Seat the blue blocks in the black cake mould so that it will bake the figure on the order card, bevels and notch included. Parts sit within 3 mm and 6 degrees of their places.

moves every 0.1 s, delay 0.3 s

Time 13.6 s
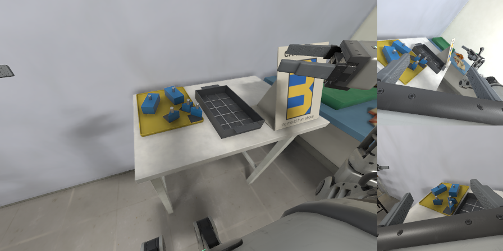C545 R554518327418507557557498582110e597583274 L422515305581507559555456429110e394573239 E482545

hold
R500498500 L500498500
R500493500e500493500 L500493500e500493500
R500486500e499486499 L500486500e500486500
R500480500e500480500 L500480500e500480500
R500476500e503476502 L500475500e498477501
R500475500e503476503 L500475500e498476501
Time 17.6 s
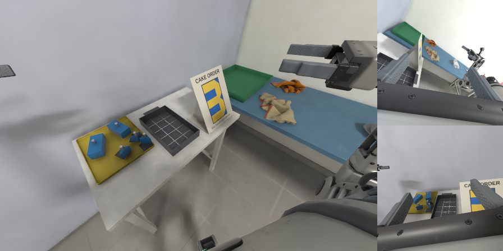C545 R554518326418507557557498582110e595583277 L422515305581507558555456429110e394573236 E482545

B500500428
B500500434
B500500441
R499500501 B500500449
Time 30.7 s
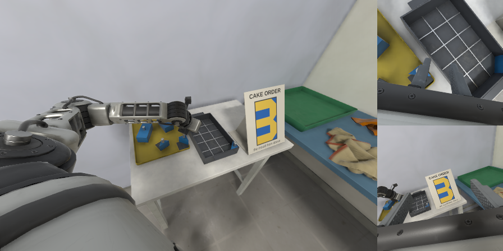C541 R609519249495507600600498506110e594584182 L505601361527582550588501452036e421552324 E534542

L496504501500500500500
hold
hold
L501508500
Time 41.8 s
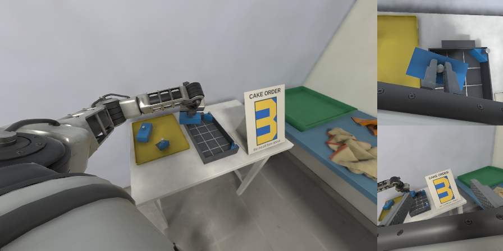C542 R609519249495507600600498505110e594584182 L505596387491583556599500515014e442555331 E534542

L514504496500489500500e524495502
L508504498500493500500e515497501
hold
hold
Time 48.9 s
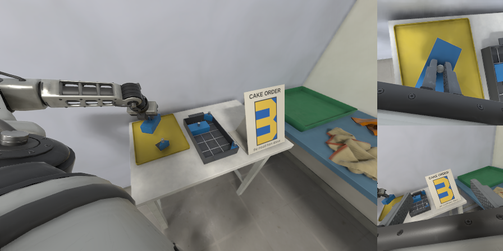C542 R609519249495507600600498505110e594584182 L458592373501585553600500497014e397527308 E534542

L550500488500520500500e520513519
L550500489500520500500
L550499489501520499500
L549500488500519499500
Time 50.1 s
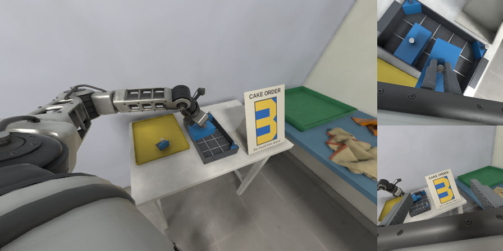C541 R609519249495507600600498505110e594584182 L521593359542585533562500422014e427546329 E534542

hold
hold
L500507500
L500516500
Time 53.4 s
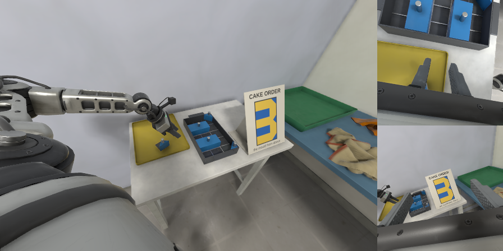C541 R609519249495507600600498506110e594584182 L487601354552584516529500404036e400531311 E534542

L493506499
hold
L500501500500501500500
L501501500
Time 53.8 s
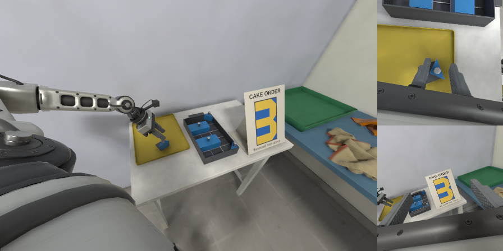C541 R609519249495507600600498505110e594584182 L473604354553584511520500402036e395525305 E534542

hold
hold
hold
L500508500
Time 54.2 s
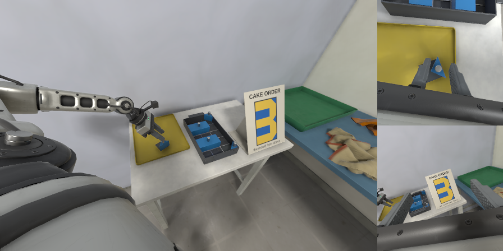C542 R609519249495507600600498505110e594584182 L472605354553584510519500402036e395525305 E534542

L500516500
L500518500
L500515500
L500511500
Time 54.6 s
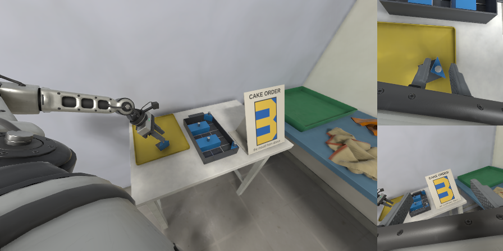C541 R609519249495507600600498505110e594584182 L472607353553584510519500402036e395526305 E534542

L499507500
hold
hold
L500500500500500500464
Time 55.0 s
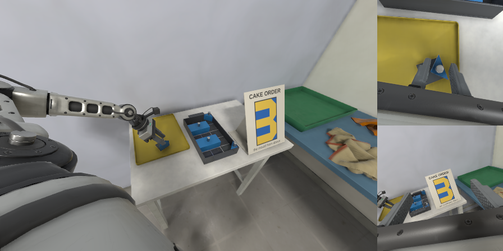C542 R609519249495507600600498505110e594584182 L472613353553584510519500402036e397528307 E534542

hold
hold
hold
L500499500
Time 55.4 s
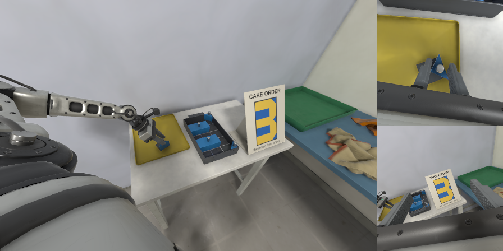C541 R609519249495507600600498505110e594584182 L472613354553584510519500402016e397528307 E534542

L500492500
L502483500500499500500
L509471503500496500500
L517463507500492500500
L528469510500487500500
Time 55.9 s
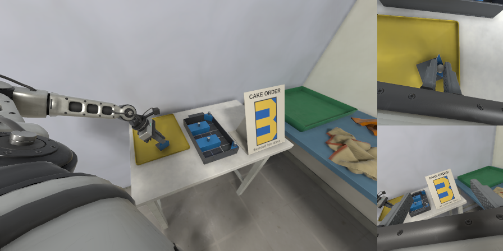C542 R609519249495507600600498505110e594584182 L472612353553584510519500402013e397528307 E534542

L537480513500483500500
L541491515500481500500
L541496515500481500500
L541499515500481499500e529524527
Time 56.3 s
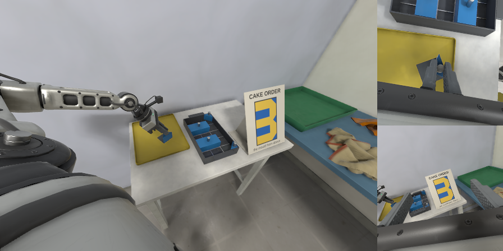C541 R609519249495507600600498505110e594584182 L479599356551584516530500405013e396527307 E534542

L540500515500481499500e533521527
L540499515500480500500
L540500514500480500500
L540500514500481500500
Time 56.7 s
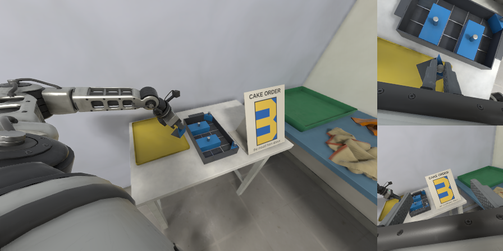C541 R609519249495507600600498505110e594584182 L496596362545584529554500416013e406537317 E534542

L540500514500481500500
L540499514500481500500
L540500514501481500500
L540500514501481500500
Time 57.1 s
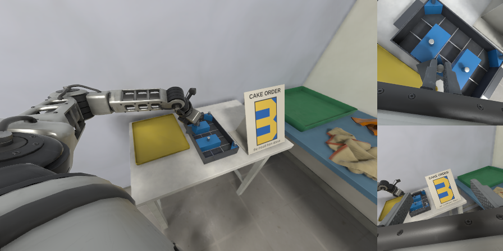C542 R609519249495507600600498505110e594584182 L513596368535584540575500434013e424546328 E534542

L539501513500482500500
L536501512500483500500
L532502511500485500500
L523504508501490500500
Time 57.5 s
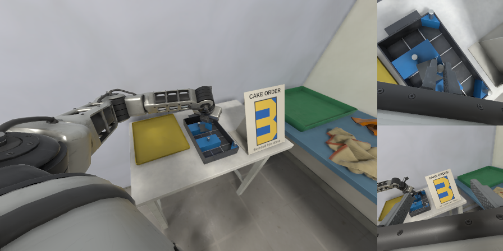C542 R609519249495507600600498505110e594584182 L530596375522584549591500458013e447552334 E534542

L513505504501494499500
L505503502500497499500
hold
hold
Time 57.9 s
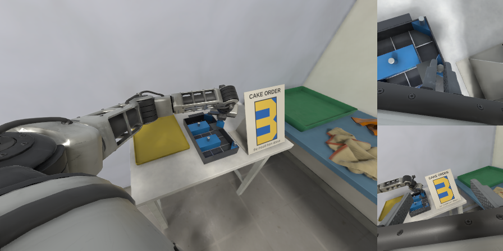C542 R609519249495507600600498505110e594584182 L544597379511584553598500478013e467553333 E534542

hold
L500508500
L500516500500501501500
L501524500
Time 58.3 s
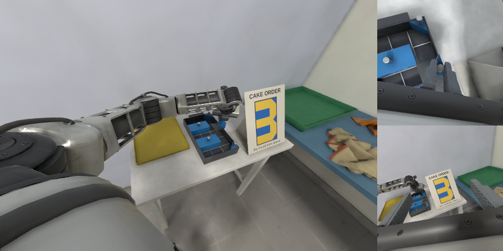C542 R609519249495507600600498505110e594584182 L545598380511584553598500481013e469553333 E534542

L501525500
L502522499
L502514500
L501509500
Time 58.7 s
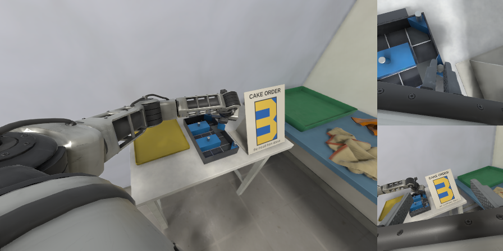C542 R609519249495507600600498505110e594584182 L545604380510584553598501480013e470555332 E534542

L500506500
L500505500
L500504500
hold
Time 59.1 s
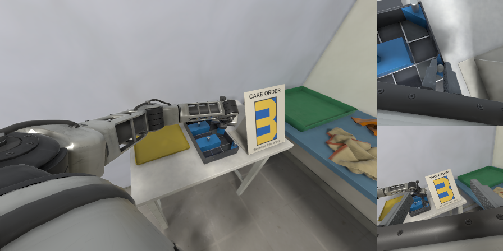C542 R609519249495507600600498505110e594584182 L546611380510584553598501480013e471558330 E534542

L500501500
hold
hold
L500501500500500500523
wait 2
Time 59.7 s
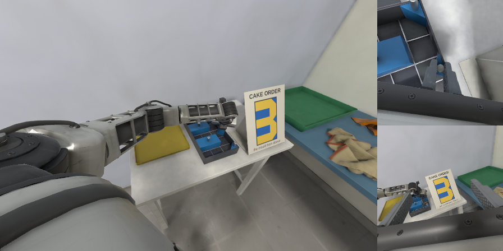C541 R609519249495507600600498505110e594584182 L546613380511584553598500480013e471559330 E534542

hold
L500495500
L500488500
L498475498
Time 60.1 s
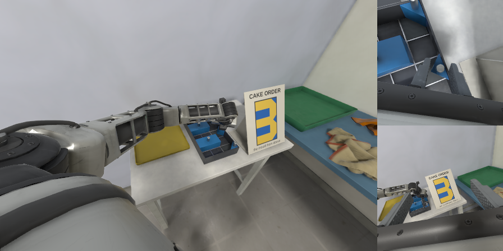C542 R609519249495507600600498505110e594584182 L546613380510584553598500480036e471559330 E534542

L496462494
L489456487500500500537
L482458478e478484509
L477466472500499500540
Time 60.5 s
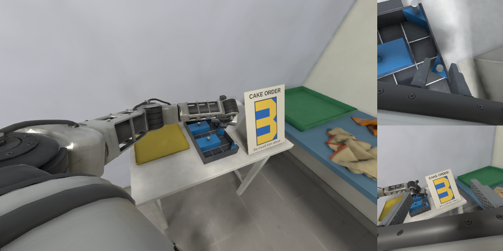C542 R609519249495507600600498505110e594584182 L546608379511584553598500480036e470557331 E534542

L475474469500500500540
L478484473500500501532
L485492481
L492497489
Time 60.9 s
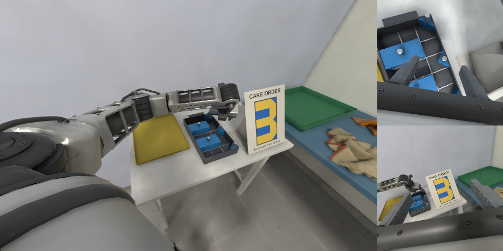C542 R609519249495507600600498506110e594584182 L540592373511584553598500480078e462551334 E534542

hold
L499500499
hold
hold
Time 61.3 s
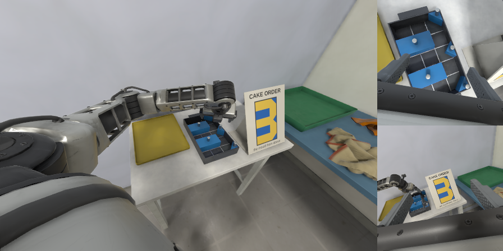C541 R609519249495507600600498506110e594584182 L532585362510584554598501480110e455550335 E534542

hold
hold
hold
hold
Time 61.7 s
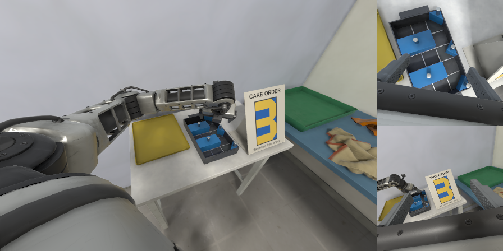C542 R609519249495507600600498505110e594584182 L532585362510584553598501480110e455550335 E534542

hold
hold
hold
hold
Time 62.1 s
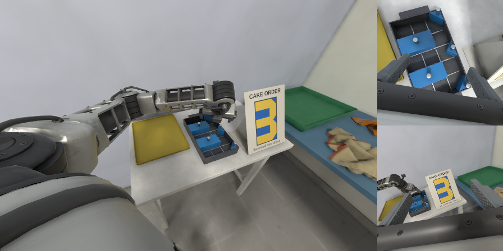C542 R609519249495507600600498505110e594584182 L532585362510584553598501480110e455550335 E534542

done
